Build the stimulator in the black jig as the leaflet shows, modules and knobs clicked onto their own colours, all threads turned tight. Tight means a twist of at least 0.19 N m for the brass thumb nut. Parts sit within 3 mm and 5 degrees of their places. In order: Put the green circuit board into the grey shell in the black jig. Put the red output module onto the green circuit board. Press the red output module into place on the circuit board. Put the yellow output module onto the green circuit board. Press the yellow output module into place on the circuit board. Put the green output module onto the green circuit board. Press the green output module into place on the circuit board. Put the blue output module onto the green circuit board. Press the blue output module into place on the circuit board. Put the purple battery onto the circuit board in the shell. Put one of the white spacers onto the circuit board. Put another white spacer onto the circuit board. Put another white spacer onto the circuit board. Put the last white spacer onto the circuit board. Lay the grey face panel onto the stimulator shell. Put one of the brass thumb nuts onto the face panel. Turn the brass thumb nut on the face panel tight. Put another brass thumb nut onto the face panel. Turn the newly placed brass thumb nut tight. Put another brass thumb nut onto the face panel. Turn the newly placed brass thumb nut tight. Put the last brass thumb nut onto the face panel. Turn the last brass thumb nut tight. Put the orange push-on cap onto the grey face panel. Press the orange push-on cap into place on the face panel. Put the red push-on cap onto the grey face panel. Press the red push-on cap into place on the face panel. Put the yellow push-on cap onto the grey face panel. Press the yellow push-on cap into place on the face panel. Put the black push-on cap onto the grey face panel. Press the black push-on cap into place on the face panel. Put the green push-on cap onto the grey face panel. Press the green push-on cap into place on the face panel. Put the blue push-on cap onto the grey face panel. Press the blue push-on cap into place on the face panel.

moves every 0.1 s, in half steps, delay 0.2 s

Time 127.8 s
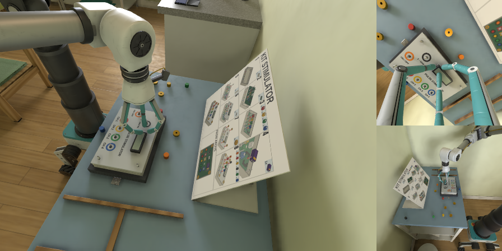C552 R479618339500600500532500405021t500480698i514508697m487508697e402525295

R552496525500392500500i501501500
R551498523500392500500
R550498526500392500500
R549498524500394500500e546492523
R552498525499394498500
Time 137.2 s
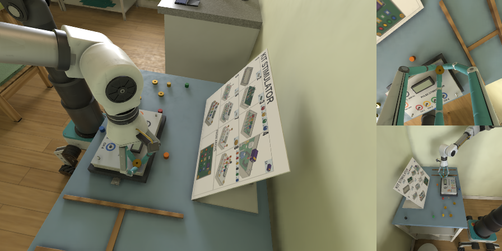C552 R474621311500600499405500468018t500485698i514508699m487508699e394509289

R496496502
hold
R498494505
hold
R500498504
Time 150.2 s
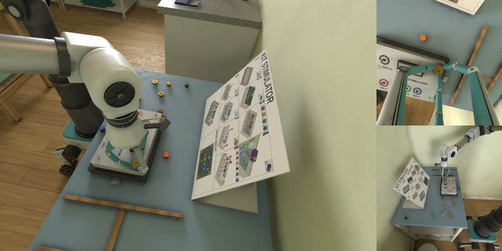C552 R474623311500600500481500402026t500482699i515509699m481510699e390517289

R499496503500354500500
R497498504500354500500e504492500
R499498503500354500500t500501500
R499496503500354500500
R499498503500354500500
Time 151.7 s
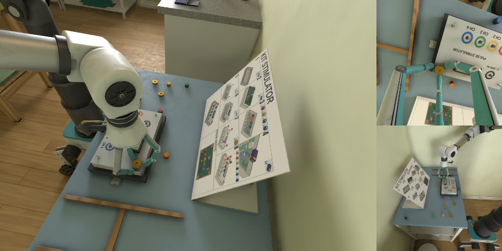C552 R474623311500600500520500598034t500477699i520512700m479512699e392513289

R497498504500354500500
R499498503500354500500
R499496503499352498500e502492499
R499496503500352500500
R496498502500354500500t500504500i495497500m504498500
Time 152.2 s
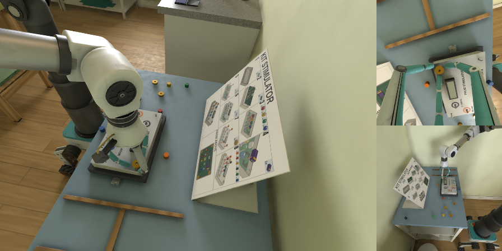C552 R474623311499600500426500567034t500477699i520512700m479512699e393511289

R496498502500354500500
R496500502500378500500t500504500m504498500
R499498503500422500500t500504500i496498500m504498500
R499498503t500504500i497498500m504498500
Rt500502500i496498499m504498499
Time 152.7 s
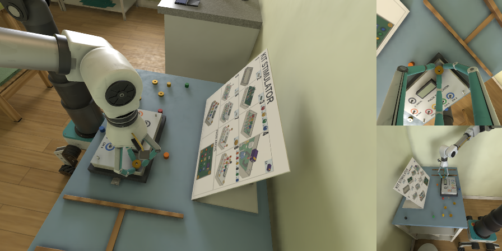C552 R474623311500600500403500476024t500481699i515509700m483509699e393511289

Rt500505498i491494496m509495496
Rt500510496i486491494m515492494
R499498503500508500500t500511496i485491494m516492494
R499496503500550500500e500498500
R499496503500598500500
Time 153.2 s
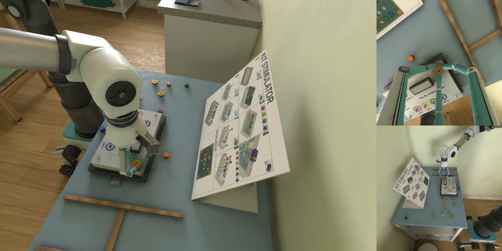C552 R474623311500600500406500467019t500484699i513508699m485508699e393511289

R498496501499634498500t500509497i486492495m513492495
R498496501499650498500e497504499
R498496501500654500500
R499496503500656500500
R499496503500658500500
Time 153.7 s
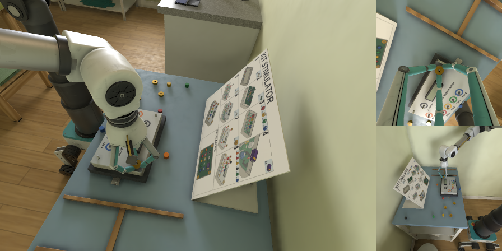C552 R474623311500600500409500540019t500484698i513508699m485508699e393511289

R499496503500658500500e498506501
R498496501500658500500
R499496503500656500500
R499496503498656501500
R499496503498656501500e498506501
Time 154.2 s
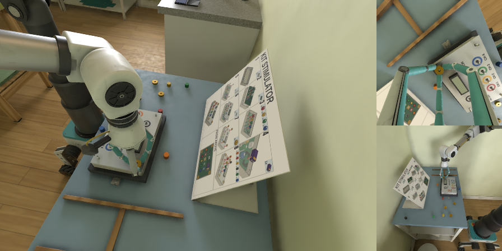C552 R474623311500600500496500600019t500485698i514508699m486508699e392513289

R498496501500658500500t500508497i484493494
R498496501500658500500
R498496501500658500500t500509497i483493493m513492495
R498496501500656500500i484493494m512493496e497502499
R498496501498656501500i483492493m513492495
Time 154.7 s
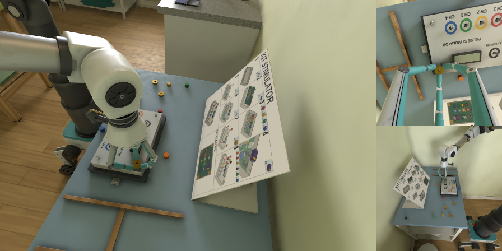C552 R474623311500600501588500547019t500484698i514508699m486508699e392514289

R498496501498658501500t500511496i481491492m515491494
R498496501500658500500t500513496i479490491m517490493
R498496501500658500500t500514496i478490491m518490493
R496496502499658498500e496504500
R496496502500658500500
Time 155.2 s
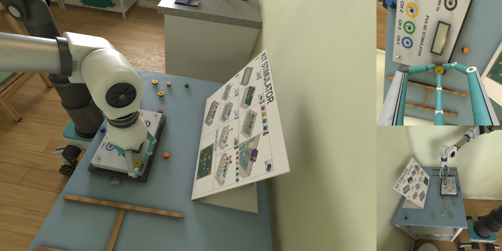C552 R474623311500600501581501442019t500484698i513507699m486507699e391516289

R499496503500656500500
R499496503500656500500
R499496503498656501500t500509497i485494494m511494496
R499496503498650501500t500507498i488495496m509496497e498506501
R496496502500612500500t500502499i496498499m503498499
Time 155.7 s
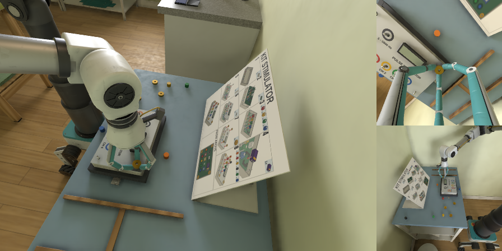C552 R474623311500600501483501401018t500484699i513507699m486507699e390517290

R496496502500560500500t500499500i501500500m500500499
R496496502500484500500t500499500m499500500
R497496504500420500500t500499500i501501500m499501500
R499496503499378498500t500498500i501502500m498501500
R499496503500360500500t500496500i503502500m497502500e504488498
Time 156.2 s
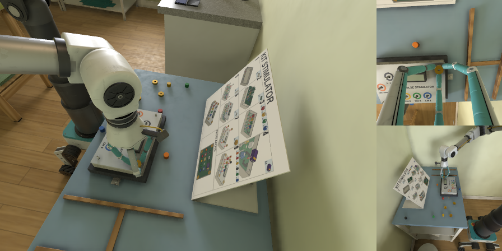C552 R473623311500600500439500421023t500482699i515508699m484508699e390517290

R499496503500356500500t500497500i503502500
R498496501500354500500t500499500i504502500
R497498504500354500500t500499500m499501500
R496498502500354500500
R497496504500354500500m499501501
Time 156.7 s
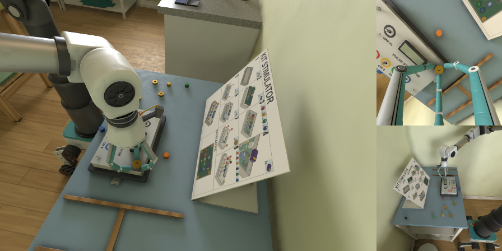C552 R474623311500600500532500405031t500478699i519511700m481510699e391516289

R499496503500354500500t500499501e506488499
R499496503500354500500
R499498503500354500500
R499498503500354500500
R498498501500354500500
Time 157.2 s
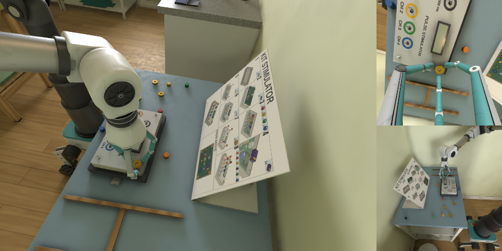C552 R474623311500600500598500480034t500477700i520511700m480511700e391514289

R498496501500352500500
R499496503500352500500e504492500
R497496504500354500500
R497496504500354500500
R497498504500354500500
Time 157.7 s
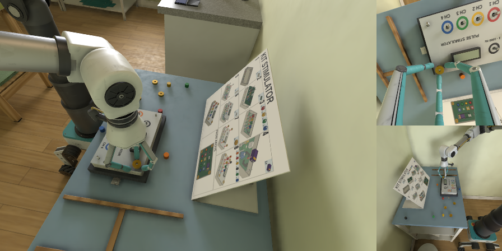C552 R474623311500600500566500575034t500477700i520511700m480511700e392513289

R499498503500354500500
R499498503500354500500e504492500
R499496503500354500500
R499496503499352498500
R497496504499352498500
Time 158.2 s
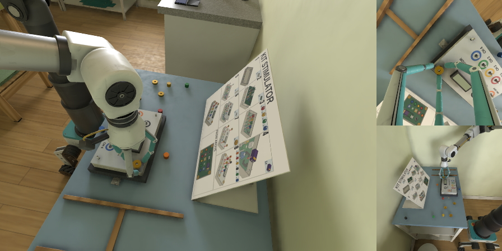C552 R474623311499600500469500595034t500477700i520511700m480511700e393512289

R496498502500354500500e502492499
R498498501500354500500t500504500i497499500m503498500
R498498501500354500500t500506500i495498500m505497500
R499498503500360500500t500506500m505497500
R496500502500400500500t500506500i496497500m505498500
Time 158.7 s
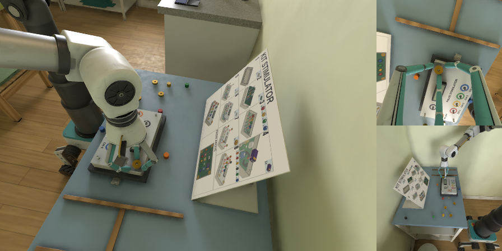C552 R474623311500600500402500521030t500479700i519511700m481510700e393511289

R497498504500444500500t500502499i499499499m503499499
Rt500507497i492495497m510495496
Rt500511496i487492495m515492494
Rt500512496i487492495m514492494
hold
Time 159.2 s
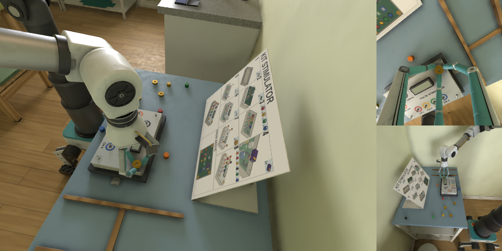C552 R473623311500600500406500467020t500483699i514508699m486508699e393510289

R498496501500528500500m513492495
R498496501500574500500e500498500
R498496501500618500500i489492496
R498496501500644500500
R498496501500654500500
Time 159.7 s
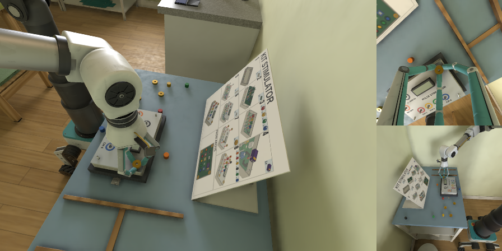C552 R473623311500600500401500489019t500484699i513508698m487508699e393510289

R498496501498656501500i488493496m512490495e498508501
R498496501498656501500t500512496i487493495m513489494
R498496501498656501500t500513495i485491494m515487493
R498496501500658500500t500515495i483490493m517486492e500502500
R498496501500658500500t500515495i483489493m518486492
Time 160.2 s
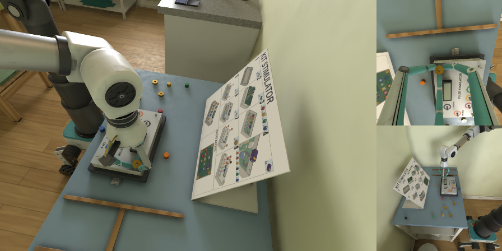C552 R474623311500600500444500583019t500484699i513508699m487508699e393512289

R498496501500658500500
R496496502498656501500i483488493
R496496502498656501500
R496496502498656501500
R496496502500658500500e496506500
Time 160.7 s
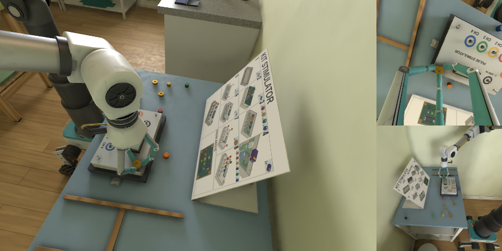C552 R474623311500600500550500587018t500485698i513508699m487508699e392513289

R496496502500658500500
R496496502500658500500
R496496502500656500500m517485491e496506500
R496496502500656500500
R496496502500656500500
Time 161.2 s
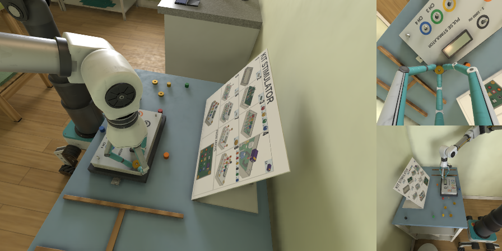C552 R474623311500600501600500493018t500485698i513508699m487508699e391515289

R496496502500658500500e500502500
R497496504500658500500t500513496i484490494m514486494
R497496504500658500500t500515495i482489492m516485492
R497496504500656500500
R499496503500656500500t500513496i485490494m513486494
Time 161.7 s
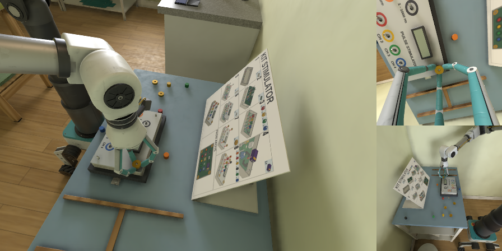C552 R474623311500600501538500407018t500484699i513508699m487508699e390516289

R499496503498656501500t500511497i488492495m511488495e498506501
R499496503498632501500t500506499i494496498m506494498
R499496503500590500500t500501500i500500501m501500500
R502496504500522500500t500500499i501501500m500501500
R501494502500450500500t500499499i501501499m499501499
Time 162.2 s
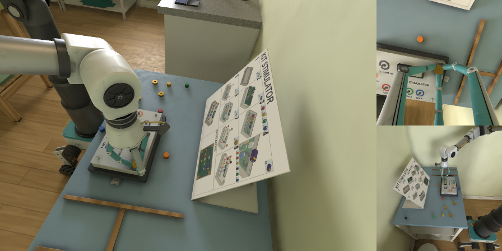C552 R473623311500600500439500421019t500483699i513508699m486507699e390517290

R501496502500396500500t500498499i502501499m499500499
R499496503500368500500t500497500m498501499
R497496504500358500500t500497500i503501500m497502500e504488498
R497496504500354500500
R499496503500354500500i502501500
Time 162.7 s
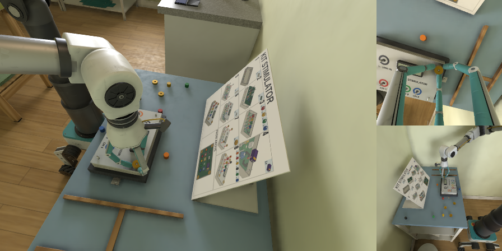C552 R474623311500600500481500402026t500480699i516509698m483509699e390517290

R498498501500354500500t500499501i502501501m498501501
R498498501500354500500t500498501i502501501
R498498501500354500500i502501501
R497496504500354500500e504492500
R497496504500352500500
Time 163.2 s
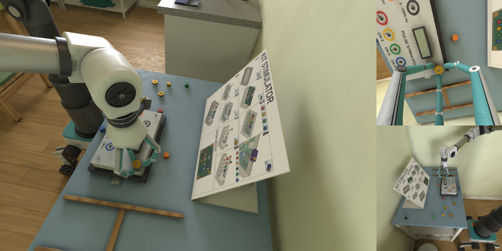C552 R474623311500600500575500434032t500477699i519511699m480511700e391516289

R497496504500352500500
R499498503500354500500
R499498503500354500500e506490499
R499498503500354500500
R499496503500354500500
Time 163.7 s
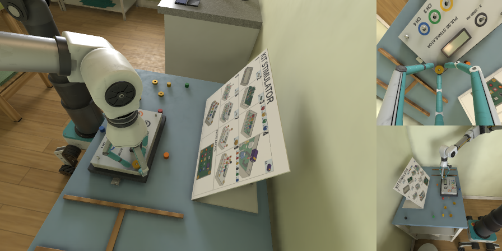C552 R474623311500600500595500531033t500477699i520511699m480511700e392514289

R498496501500354500500
R498496501500354500500
R498498501500354500500
R499498503500352500500e504492500
R497498504500352500500
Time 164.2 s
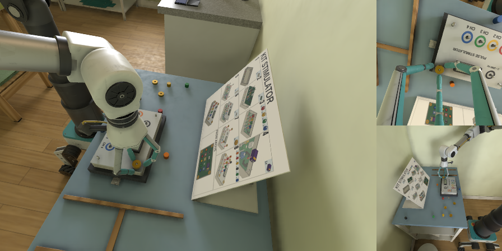C552 R474623311500600500521500598033t500477699i520511699m480511700e392513289

R499496503500354500500
R497496504500354500500
R497496504499354498500e502492499
R497498504499354498500
R499498503500354500500t500505500i496498500m505497500
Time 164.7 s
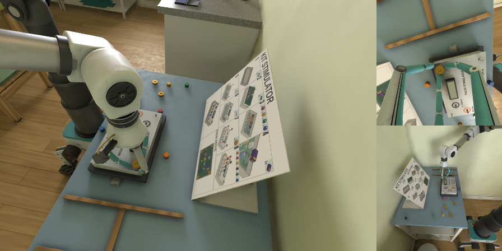C552 R474623311500600500426500567033t500477699i520511699m480511700e393511289

R498498501500354500500
R498500501500378500500t500505500i496498500m505497500
R498498501500422500500t500505500i496498500m501500500
Rt500501500i498499500m503499499
Rt500505498i493496498m509495497
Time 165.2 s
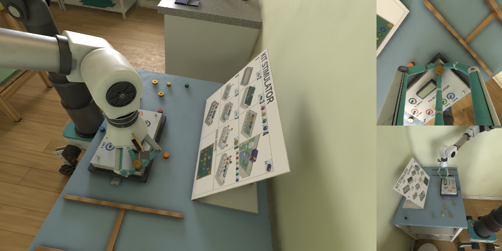C552 R474623311500600500403500476023t500482699i516509699m484509700e393511289

R497498504t500508497i490494496m513493495
Rt500507497i492495496m511494496
Rt500508497i490494496m513493495
Rt500509497i488494496m515492495
Ri488494496
R497496504
hold
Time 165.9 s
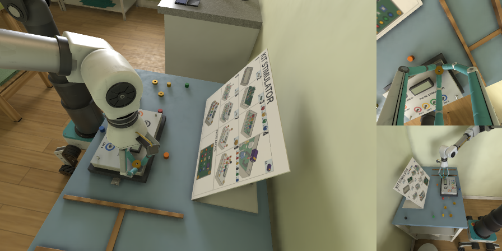C552 R474623311500600500405500467019t500484698i513507699m486508699e393511289

hold
R497496504500546500500e500498500
R497496504500594500500
R497496504500630500500
R499496503500642500500i486497495m512490495
R499496503500646500500e500502500
R499496503498648501500
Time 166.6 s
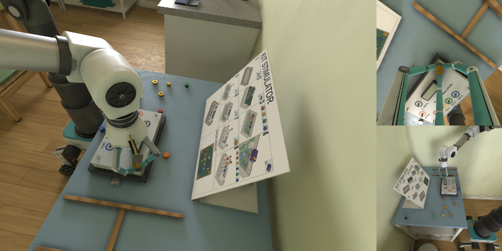C552 R474623311500600500404500527019t500484698i515506699m487509699e393511289

R499496503498648501500
R500496504498648501500
R499496503499648498500
R499496503499648498500
R499496503500648500500e496506500
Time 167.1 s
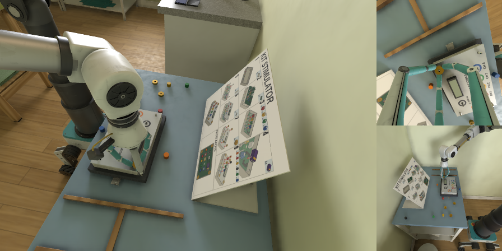C552 R474623311499600500476500597019t500484698i514507698m486508699e393512289

R499496503500650500500
R499496503500650500500
R498496501500648500500e500500500
R496496502500648500500i486497495m512489494
R498496501500642500500t500507498i489498497m509492496
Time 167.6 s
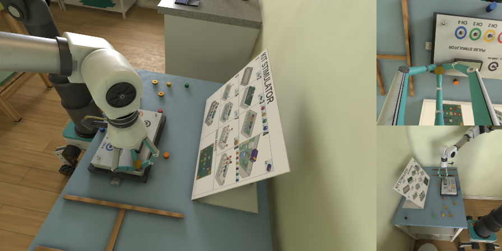C552 R474623311500600500572500569019t500485698i514507698m486508699e392514289

R498496501500606500500t500502499i496499499m503497499
R498496501500556500500t500499500i501500500m500501500
R498494501500482500500t500499500i501501500m499501500
R496494502500420500500t500498500i501502500m498500500
R497494504500378500500t500497500i501502500m498500500
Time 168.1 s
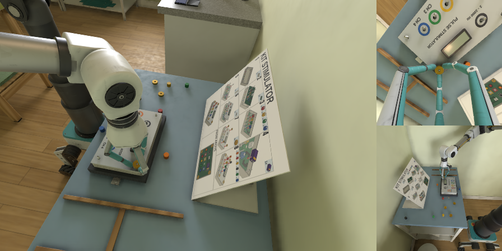C552 R474623311500600500599500515022t500483699i516507699m485510699e392514289

R497496504500368500500t500498501i498500500m502498500
R499498503498396501500t500502500i496499499m504497499e507494501
R499500503498434501500t500509498i488494497m513493496
R499500503500468500500t500515495i482490493m520490492
Rt500511496i484490494m518491493
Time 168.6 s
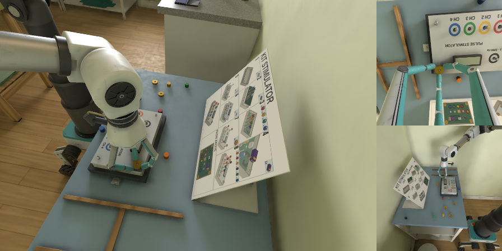C552 R474623311500600500562500578021t500483699i514509699m485508699e392513289

R496498502
Ri486488494
Rt500511496i485487493m519491492
Rt500512496i484487493
Rm520491492
R496498502498502501500
R496498502498516501500
R499498503500530500500
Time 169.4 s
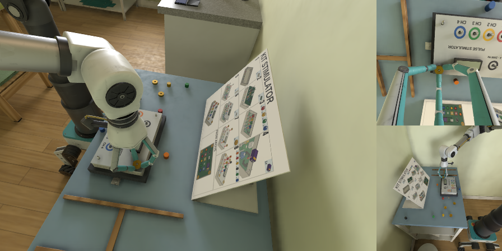C552 R474623311500600500558500581019t500485698i513509698m486507699e392513289

R498498501500542500500
R496498502500548500500
R496498502500550500500
R497498504500550500500i481489492m517487493
R497498504500548500500i480491492m515486493
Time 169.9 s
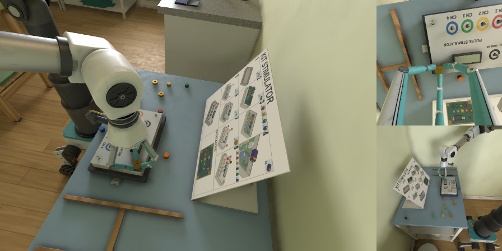C552 R474623311500600500578500562018t500484698i515506699m488510698e392514289

R497498504500546500500
R497496504500538500500i478493492m513484493
R497496504500530500500
R497498504500522500500
R497498504498518501500
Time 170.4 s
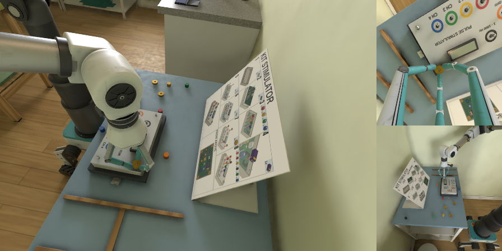C552 R474623311500600501593500537018t500484698i514507698m487508698e392514289

R497498504497516499500
R497498504500516500500
R498496501500518500500
R498496501500518500500i480492492m515484493
R499496503500500500500
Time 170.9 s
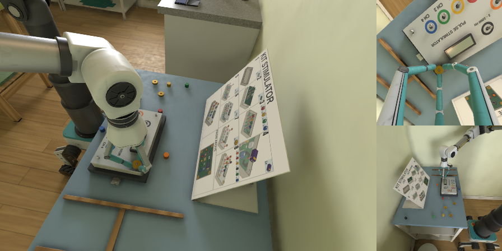C552 R474623311500600500597500525018t500484698i514507698m487508698e392515289

hold
hold
hold
hold
hold
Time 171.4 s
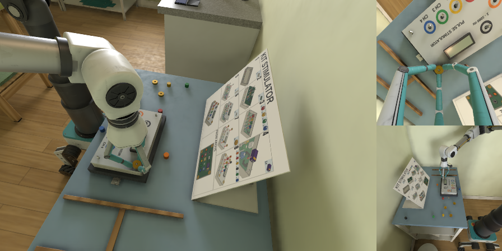C552 R474623311500600501597500525018t500484698i513508698m486507699e392515289

R496496502499508498500t500522492i470485486m527478486
R496496502497516499500t500533486i458478476m539472476
R496496502497522499500t500533485i457478475m540471475
R498496501498526501500i458477475
R498496501500526500500
R498496501500526500500i460475476
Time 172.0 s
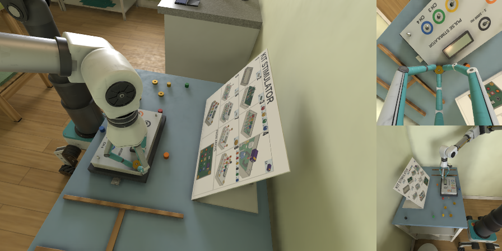C552 R474623311500600500599500515017t500485697i511509698m487507698e391515289

R498496501500526500500
R498496501500526500500
R497496504500526500500
R497496504500526500500
R497496504500526500500
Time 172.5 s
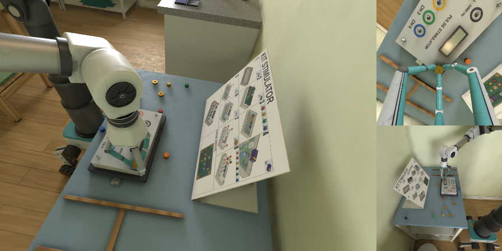C552 R474623311500600500600500497017t500485697i512508698m487507698e391516289

R497496504500526500500i459475475m538469475
R497496504500526500500
R497496504500526500500
R497496504500526500500
R497496504500526500500
